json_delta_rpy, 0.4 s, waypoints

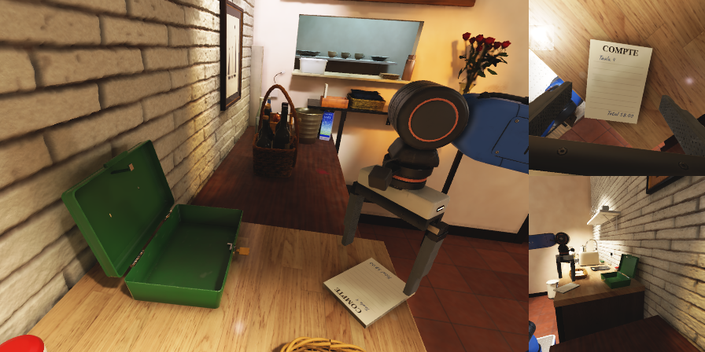R 600 -104 77, 0 0 -100, 64 -77 0, 128. Camera 773 312 424, 10 -89 -43, -99 -14 6

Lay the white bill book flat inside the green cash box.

{"arm": {"position": {"x": -2.2, "y": -0.7, "z": -62.3}, "rotation": {"roll": 0.1, "pitch": 0.2, "yaw": 0.7}}}
